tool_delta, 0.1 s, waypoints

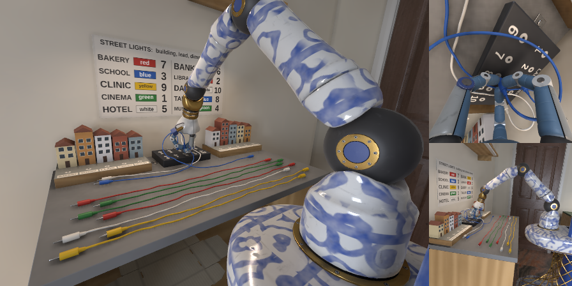R -113 228 776, -18 94 28, -54 -33 77, 8, tips 0 -11 141, 11 4 132, -12 5 132. Base. Camera 279, 1 25 97, 100 -4 0

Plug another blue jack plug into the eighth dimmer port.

R500498507500501500492t500505498i483495488m516495488 B500500499
